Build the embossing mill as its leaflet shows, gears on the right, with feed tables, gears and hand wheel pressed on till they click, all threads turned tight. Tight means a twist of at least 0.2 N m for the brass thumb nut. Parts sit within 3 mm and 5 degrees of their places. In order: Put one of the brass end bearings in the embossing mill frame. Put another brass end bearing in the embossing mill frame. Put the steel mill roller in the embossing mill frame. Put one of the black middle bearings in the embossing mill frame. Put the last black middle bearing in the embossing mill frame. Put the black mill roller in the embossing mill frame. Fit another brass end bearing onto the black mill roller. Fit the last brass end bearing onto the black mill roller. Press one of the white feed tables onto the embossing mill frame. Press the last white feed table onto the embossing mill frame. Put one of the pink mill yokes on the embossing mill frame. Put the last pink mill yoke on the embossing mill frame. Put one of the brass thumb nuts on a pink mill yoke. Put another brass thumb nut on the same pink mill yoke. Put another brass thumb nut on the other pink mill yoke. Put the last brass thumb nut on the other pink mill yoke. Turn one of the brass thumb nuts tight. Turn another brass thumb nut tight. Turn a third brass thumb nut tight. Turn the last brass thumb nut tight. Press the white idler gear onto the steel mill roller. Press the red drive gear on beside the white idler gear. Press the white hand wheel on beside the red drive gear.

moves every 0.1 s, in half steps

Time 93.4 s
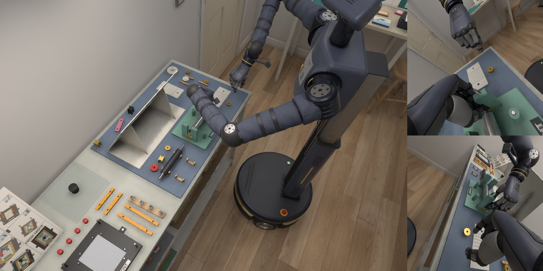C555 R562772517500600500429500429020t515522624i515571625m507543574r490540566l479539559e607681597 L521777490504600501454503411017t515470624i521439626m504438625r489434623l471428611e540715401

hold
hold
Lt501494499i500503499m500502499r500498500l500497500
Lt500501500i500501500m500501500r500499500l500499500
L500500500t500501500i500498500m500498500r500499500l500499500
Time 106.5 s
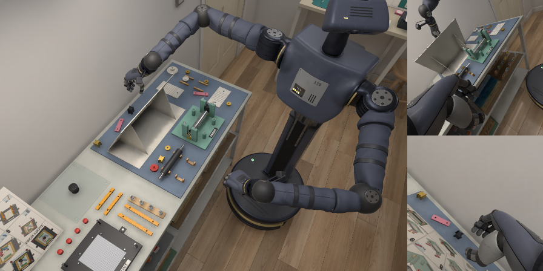C555 R433749486501600500405500531034t515522624i521571625m504571625r488572622l472574609e512680536 L548753366500600503555502416034t515477625i521428626m504429625r488428622l473426610e636704335

R455596523e478510467
R457596523e475512460
R457594523e473516450
R459592521
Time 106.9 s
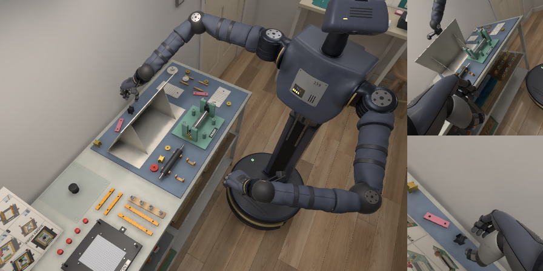C555 R423769491500600500405500531034t515522624i521571625m504571625r488572622l472574609e506682527 L548753366500600503555502416034t515477625i521428626m504429625r488428622l473426610e637704335

R465586518
R479568511
R490546505
R498524500
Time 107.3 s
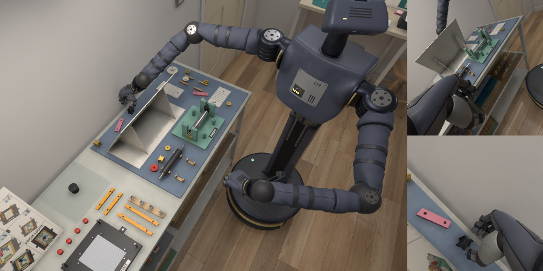C555 R419782494500600500405500531034t515522624i521571625m504571625r488572622l472574609e503689518 L548754366500600503555502417034t515477625i521428626m504429625r488428622l473426610e637704335

hold
hold
hold
R500514500
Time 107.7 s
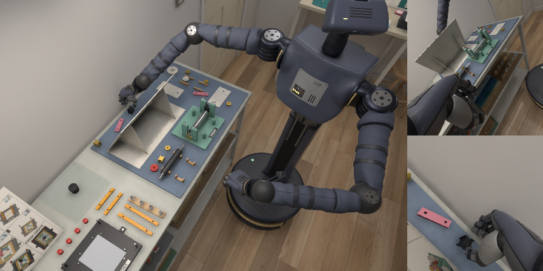C555 R419782494500600500405500531034t515522624i521571625m504571625r488572622l472574609e502689517 L548753366500600503555502416034t515477625i521428626m504429625r488428622l473426610e637704335

R500528500
R500532498
R500528498
R502518500
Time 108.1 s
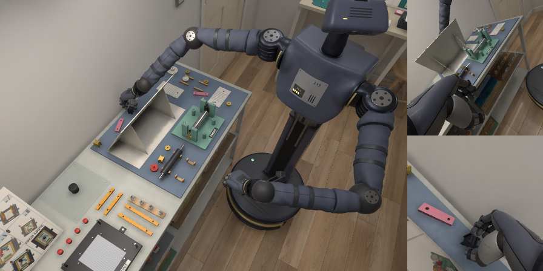C555 R419789493500600500405500531034t515522624i521571625m504571625r488572622l472574609e502693514 L548754366501600503555502416034t515477625i521428626m504429625r488428622l473426610e637704335

hold
hold
R500498500
Rt500503500i500496500m500496500r500496500l500496500
Rt500504500i500495500m500495500r500495500l500495500
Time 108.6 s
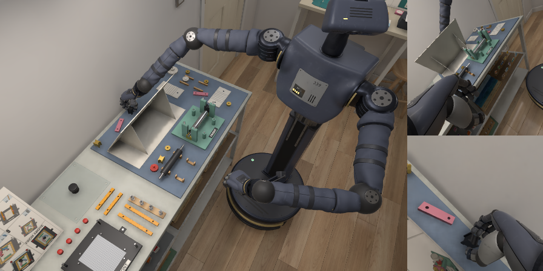C555 R419789493500600500405500531033t515523624i521570625m504571625r488571622l472573609e502693513 L548753366500600503555502416034t515477625i521428626m504429625r488428622l473426610e636704335

Rm500495500r500495500l500495500
Rt500503500i500495500m500495500r500495500l500495500
Rt499503500i500495500m500495500r500495500l500495500
Rt499503500i500495500m500495500r500495500l500495500
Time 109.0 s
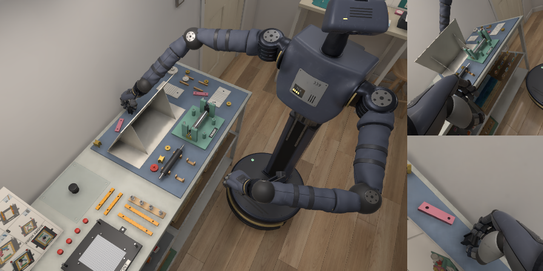C555 R419789493500600500405500531021t515527624i521564625m504564625r488564622l472566609e502693513 L548754366500600503555502416034t515477625i521428626m504429625r488428622l473426610e636704335

Rt500503500i500495500m500495500r500495500l500495500
Rt500499500i500495500m500495500r500495500l500495500
Rt500503499i500499499m500499499r500495500l500495500
Rt501509498i500498499
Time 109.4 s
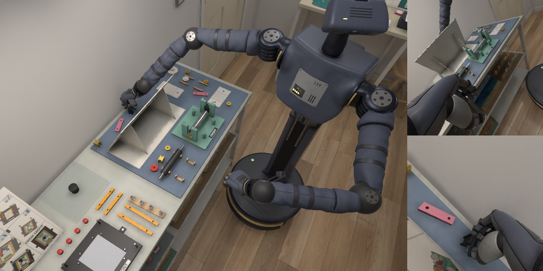C555 R419789493500600500405500531018t515526624i521560626m504560626r488558622l472560609e502693513 L548754366500600503555502416034t515477625i521428626m504429625r488428622l473426610e636704335

Rt501514497i500497499m500500499
Rt501512497i500495498m500498499
Ri500492498m500495499r500498500l500499500
Rm500494498
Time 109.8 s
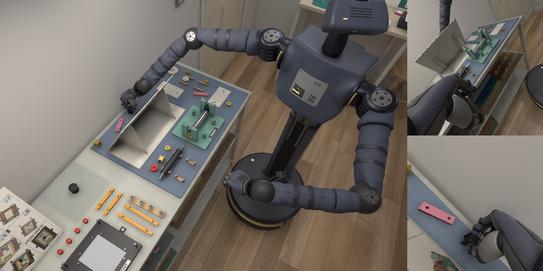C555 R419789493500600500405500531016t515530624i521562626m504562626r488556622l472558609e502693513 L548754366500600503555502416034t515477625i521428626m504429625r488428622l473426610e636704335

hold
hold
hold
hold
Re505514510
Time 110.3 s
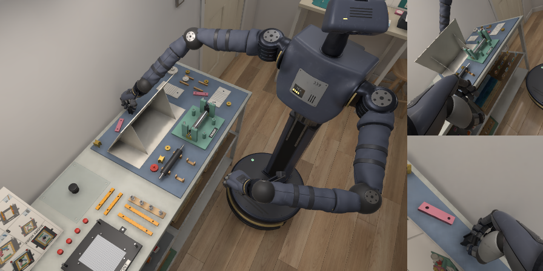C555 R419789493500600500405500531016t515529624i521561626m504561625r488555622l472557609e502693513 L548753366500600503555502416034t515477625i521428626m504429625r488428622l473426610e636704335

Re507524516
Re509520515
Re509520513
R500500500e509522511
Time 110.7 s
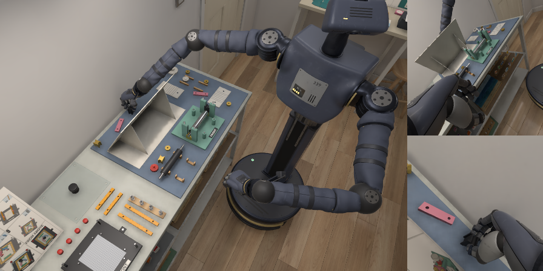C555 R419789493500600500405500531016t515529624i521561626m504561625r488555622l472557609e504697517 L548753366500600503555502416034t515477625i521428626m504429625r488428622l473426610e637704335

Re509522511
Re509522509
Re509522509
Re509522507
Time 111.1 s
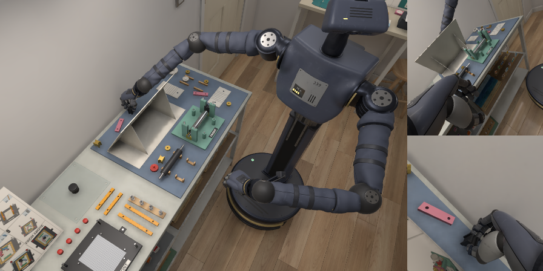C555 R419789493500600500405500531016t515529624i521561626m504561625r488555622l472557609e506702519 L548754366500600503555502416034t515477625i521428626m504429625r488428622l473426610e636704335

Re511522507
Re510524505
Re510524505
Re510524503
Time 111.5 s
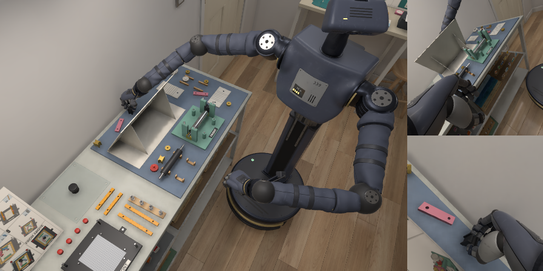C555 R419789493500600500405500531016t515529624i521561626m504561625r488555622l472557609e508707520 L548754366500600503555502416034t515477625i521428626m504429625r488428622l473426610e636704335

Re512526503
Re512528501
Rt500511498m501496499e512528499
Re512530497
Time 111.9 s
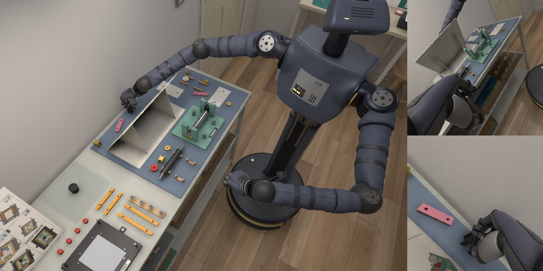C555 R420789493500600500405500531016t515529624i521561626m504561626r488555622l472557609e510712521 L548753366500600503555503417034t515477625i521428626m504429625r488428622l473426610e636704335

Re514534495
Re514532495
Re514532493
R502500498500500500500e513534489
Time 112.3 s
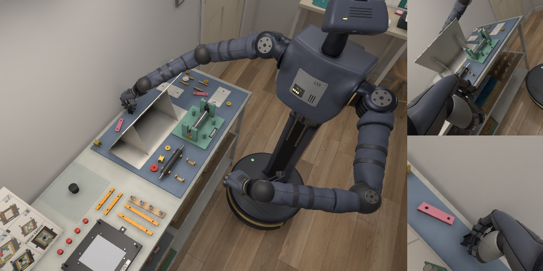C555 R419789493500600500405500531016t515529625i521561626m505561626r488555622l472557609e513719520 L548754366500600503555502416034t515477625i521428626m504429625r488428622l473426610e636704335

Re515534485
R500502500e513526487
R500502500e508514493
hold
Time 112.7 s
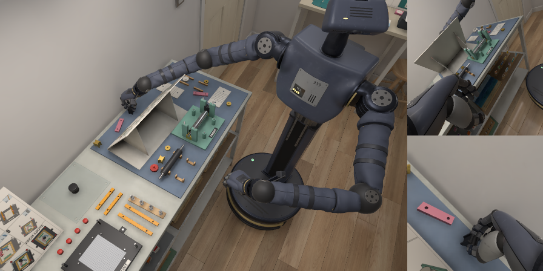C555 R419789494500600500405500531016t515529625i521561626m505561626r488555622l472557609e516724517 L548753366500600503555502416034t515477625i521428626m504429625r488428622l473426610e636704335

hold
R500498498
R500482498
R502460494
R505432484
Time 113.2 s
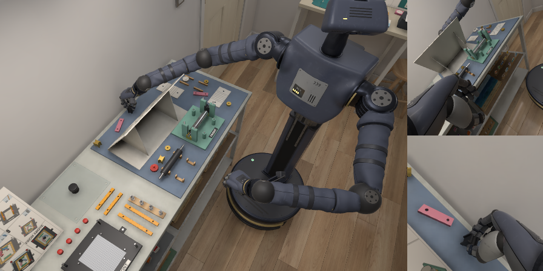C555 R419785493500600500405500531016t515529625i521561626m505561626r488555622l472557609e516723519 L548754366501600503555502416034t515477625i521428626m504429625r488428622l473426610e636704335

R510410473
R512398465
R512396463
R511396461
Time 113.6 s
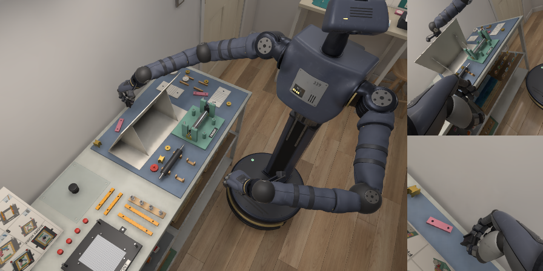C555 R421765486500600500405500531016t515529625i521561626m505561626r488555622l472557609e514718522 L548753366500600503555502416034t515477625i521428626m504429625r488428622l473426610e636704335

R512396463
R514396463
R518396463500498500500e481468491
R531402460500488500500
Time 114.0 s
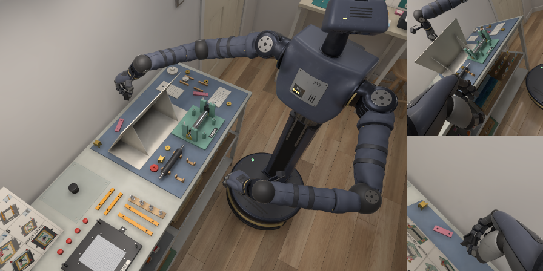C555 R424743478499600500405499530016t515529625i521561626m505561626r488555622l472557609e510712521 L548753366501600503555502416034t515477625i521428626m504429625r488428622l473426610e636704335

R548410461500480500500
R564422466500472500500
R572432467500466500500
R576442471500462500500t502511497
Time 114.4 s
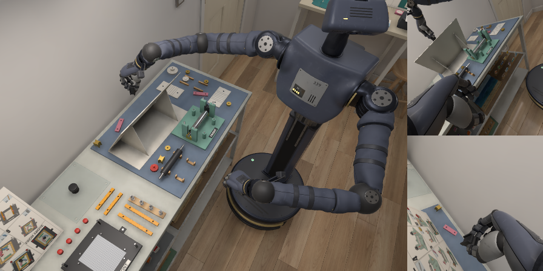C555 R437726470499600500401499512016t515529625i521561626m505561626r488555622l472557609e511707526 L548754366501600503555502416034t515477625i521428626m504429625r488428622l473426610e636704335

R576450473498460500500
R577458475498460500500
R577460477500462502500
R581464479500462500500
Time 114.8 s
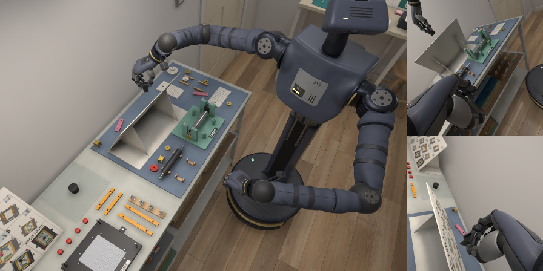C555 R453716465497600500401497483016t516529624i521561626m505561626r488555622l472557609e514701535 L548754366501600503555502416034t515477625i521428626m504429625r488428622l473426610e636704335

R587470480498462500500
R595488488498464500500
R602508497500470500500
R597536506500476498500
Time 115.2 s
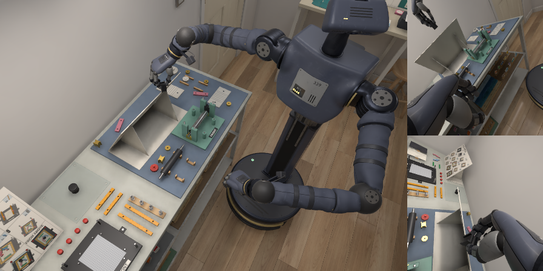C555 R473713462496600498409496459016t516529624i521561626m505561626r488555622l472557609e520706539 L548754366500600503555503416034t515477625i521428626m504429625r488428622l473426610e636704335

R587560506500480498500
R572578497498476500500
R557586484498468500500
R542586473500462500500
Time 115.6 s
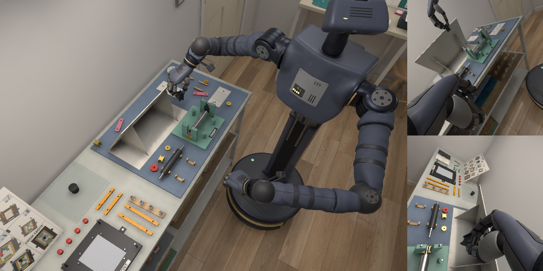C555 R489728462496600497418495443016t516529624i521561626m505561626r488555622l472557609e533725540 L548753366500600503555502416034t515477625i521428626m504429625r488428622l473426610e636704335

R534582468500462500500
R528578466498462500500
R524576466498462500500
R524576466498464500500
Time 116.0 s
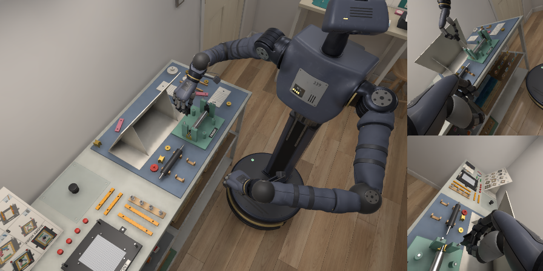C555 R495745454497600495438494422016t516529624i521561626m505561626r488555622l472557609e542732542 L548754366500600503555502416034t515477625i521428626m504429625r488428622l473426610e636704335

R522574470498468502500
R513562483498480500500
R506544494498492500500
R502524498
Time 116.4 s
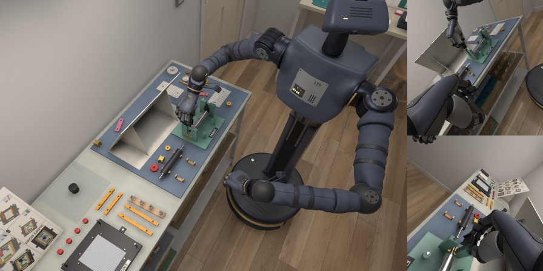C555 R498757450497600494451494413016t516529624i521561626m505561626r488555622l472557609e546734542 L548754366500600503555502416034t515477625i521428626m504429625r488428622l473426610e636704335

hold
hold
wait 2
Rt500511497m500496498r500503500l500502500
Ri499494498r501503500l499505501
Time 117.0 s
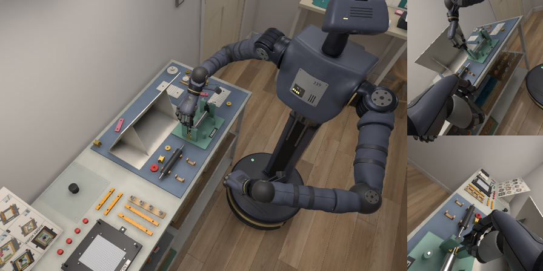C555 R498759450497600494451493413016t516529624i521561626m505561626r488555622l472558609e547735542 L548754366500600503555502416034t515477625i521428626m504429625r488428622l473426610e636704335

Rr501503500
Rr501504501l499505501
Ri500494498r501504501l500505501
Rr500504501l500505501
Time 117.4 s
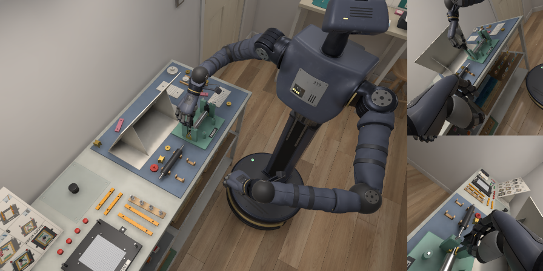C555 R498759450497600494451493413016t515530624i521561626m504561626r489561623l471565611e547735542 L548754366500600503555502416034t515477625i521428626m504429625r488428622l473426610e636704335

Rr500504500l500505500
Rr500504500l500505500
Rr500504501l500505500
hold
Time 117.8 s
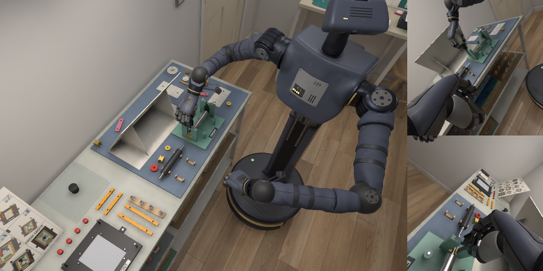C555 R498759450497600494451493413016t515530624i521561626m504561626r489566623l471571611e547735542 L548754366500600503555502416034t515477625i521428626m504429625r488428622l473426610e636704335

hold
R500504498504498498500
R500508498508496497500
R500510498508498497500
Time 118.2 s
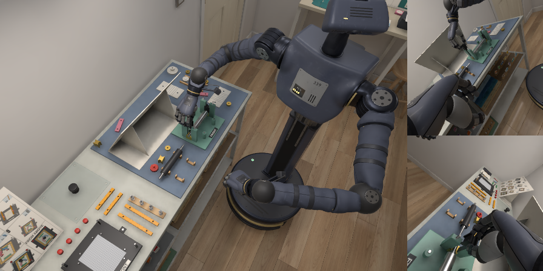C555 R498760450498600497452497412016t515530624i521561626m504561626r489566624l471572611e545734541 L548753366500600503555502416034t515477625i521428626m504429625r488428622l473426610e636704335

R500514500506498498500
R500520500
R502528500
R502542500498500500500
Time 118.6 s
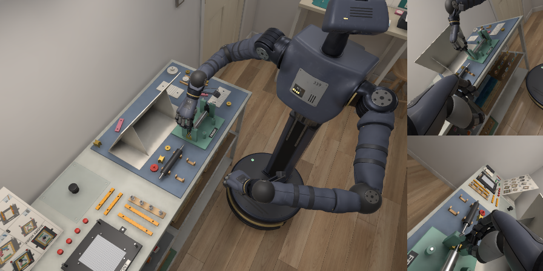C555 R498765450499600499453499412016t515530624i521561626m504561626r489566624l471572611e545734541 L548753366500600503555502416034t515477625i521428626m504429625r488428622l473426610e636704335

R500552500
R500552500498500502500
R500544498
R500532498500500500500
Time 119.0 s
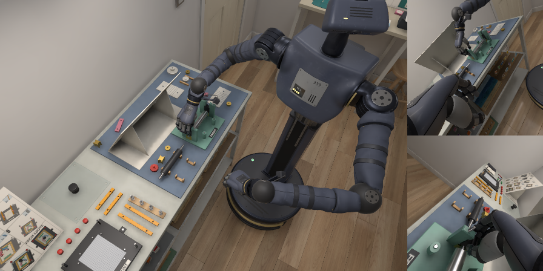C555 R498776450499600498453498412016t515530624i521561626m504561626r489566624l471572611e549737541 L548753366500600503555502416034t515477625i521428626m504429625r488428622l473426610e636704335

R498520498502500498500
hold
hold
hold
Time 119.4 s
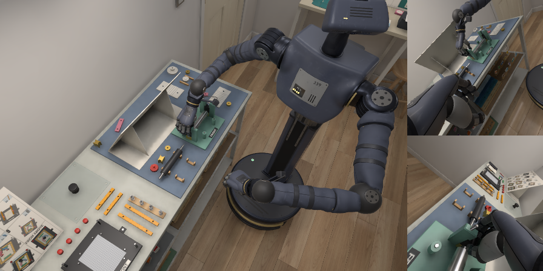C555 R498777450499600499453499412016t515529624i521561626m504561625r489566624l471572611e549738540 L548753366500600503555502416034t515477625i521428626m504429625r488428622l473426610e636704335

Le500516504
Le501538512
Le499552520
Le496554524
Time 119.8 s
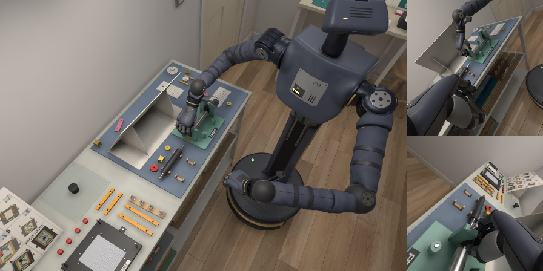C555 R498777450499600499453499412016t515529624i521561626m504561625r489566624l471572611e549738540 L548753366500600503555503416034t515477625i521428626m504429625r488428622l473426610e636711337

Le494556528
Le492554531
Le488552535
Le486550537
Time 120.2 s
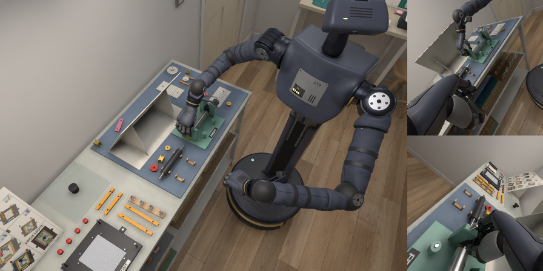C555 R498777450499600499453499412017t515529624i521561626m504561625r489566624l471572611e549738540 L548753366500600504555503417034t515477625i521428626m504429625r488428622l473426610e635722344

Le483548541
Le481546543
Le482534535
hold
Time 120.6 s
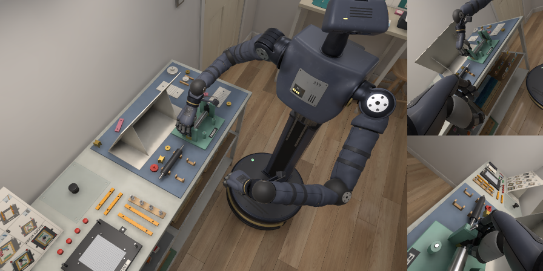C555 R498777450499600499453499412016t515529624i521561626m504561625r489566624l471572611e549738540 L548753366500600504555503417034t515477625i521428626m504429625r488428622l473426610e631732352

hold
hold
Rt500507498i500496499m500498499r500502500l500503500 L516490497500494500500
Rt500502500i500499500m500499500r500501500l500501500 L534476494500486500500
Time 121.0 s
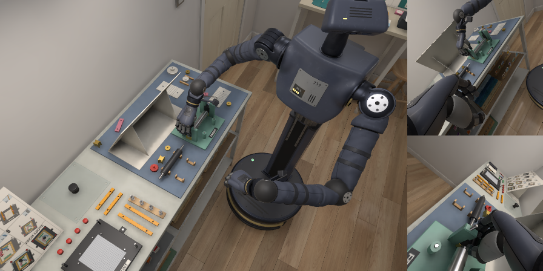C555 R498777450500600499453499412017t515529624i521561626m504561625r489567624l471574611e549738540 L550752366500600503558502418034t515477625i521428626m504429625r488428622l473426610e632732352

Rt500499500i500501500m500501500 L559460488498478500500
Rt500498500i500503500m500503500r500502500l500501500 L579450485498472500500
Rt500497500i500504500m500504500r500503500l500503501 L591446484500466500500
Rt500496500i500507500m500507500r500506499l500504501 L595446484500464500500
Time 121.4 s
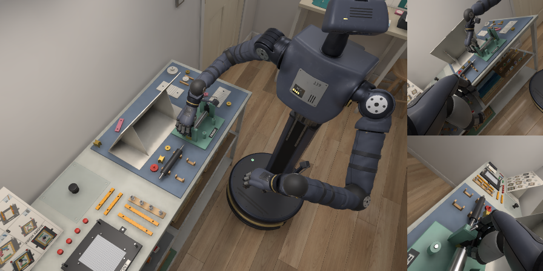C555 R498777450499600499453499412024t515525625i521564626m504564626r489570624l470576612e549738540 L567741362499600502574502433034t515477625i521428626m504429625r488428622l473426610e648733348

Rt500494500i500508500m500508500l501507500 L595446484498466498500
R500498500t500497500r499502499l501508498 L595446484500466498500
R500482500r499500499l502503498 L597446484500466498500e586486492
R502460500t500501500r499499499l501500499 L597446484500466498500
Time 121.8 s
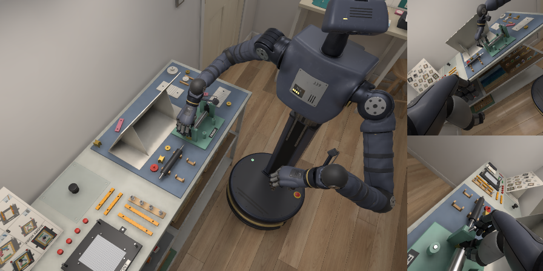C555 R498775450499600499453499412035t515521625i521571626m504571625r488573622l473580611e549738540 L588730359499600500589501454034t515477625i521428626m504429625r488428622l473426610e667731346

R504436496502498500500l500499498 L593448484500466498500
R505420488502492500500l500496498 L585452484500468498500
R512418471500480500500l500497498 L565462488500476498500
R519428457500470500500l499497499 L544476491500484498500
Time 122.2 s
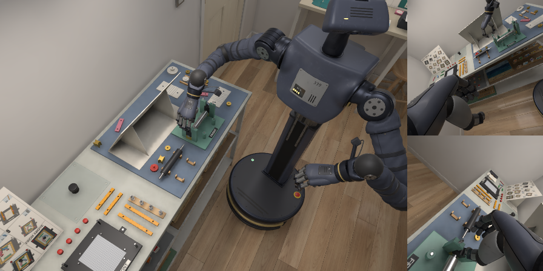C555 R500759445499600499462499407034t515522625i521571626m504571625r488572622l473576610e540733539 L604720356499600500596501473034t515477625i521428626m504429625r488428622l473426610e684725345

R523442448502464498500l499498499e436480464 L520488495500492498500
R523450446502462498500
R522454444500462500500l500499500 L500500498
R525454446500462500500
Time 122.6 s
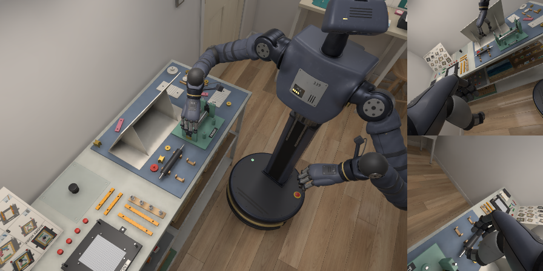C555 R505748434499600500489500401034t515522625i521571626m504571625r488572622l472574609e527729531 L605720356500600500597500475034t515477625i521428626m504429625r488428622l473426610e687724345

R527454446500462498500
R527454446498462498500
R525458446498464500500
R521462453500468500500
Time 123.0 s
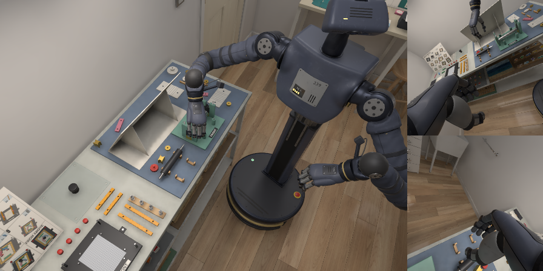C555 R511739423499600500516500401034t515522625i521571626m504571625r488572622l472574609e517727516 L605720356500600500597500475034t515477625i521428626m504429625r488428622l473426610e687724345

R516468463500474498500
R510478475500482498500
R507490489500492500500
R502496498
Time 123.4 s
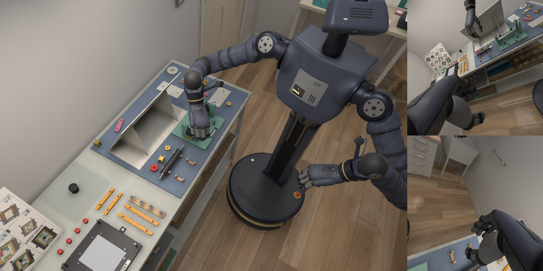C555 R513735418500600501527501404034t515522625i521571626m504571625r488572622l472574609e514726507 L605720356500600500597500475034t515477625i521428626m504429625r488428622l473426610e687724345

hold
hold
B500500501
B500500508
